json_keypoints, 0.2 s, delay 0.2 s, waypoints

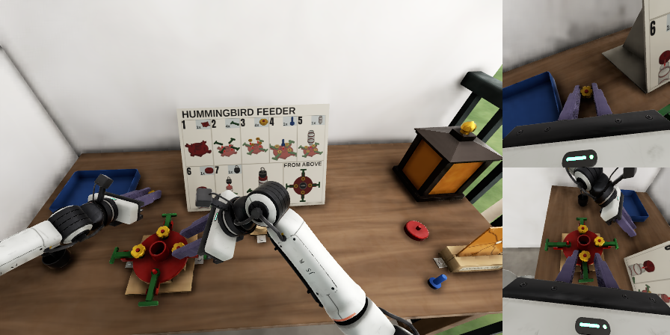R 418 131 852, 14 70 -70, 98 -20 0, 40. L 636 275 778, 77 -29 -57, -36 -93 0, 29. Base. Head -4 44. Camera 152 -5 1340, 72 -5 -70, -7 -100 0
{"right": {"points": [400.7, 47.5, 936.6, 388.5, 137.0, 852.1, 446.9, 125.2, 852.2]}, "left": {"points": [543.8, 310.0, 846.3, 627.6, 252.3, 778.1, 644.9, 297.7, 778.2]}, "base": [0.0, 0.0, 0.000], "head": [-0.070, 0.768]}

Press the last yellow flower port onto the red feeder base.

{"right": {"points": [384.3, -44.3, 940.4, 393.5, 47.3, 857.3, 450.0, 20.5, 857.5]}, "left": {"points": [543.2, 310.7, 845.9, 628.9, 256.6, 778.6, 642.9, 292.9, 778.6]}, "head": [-0.068, 0.768]}
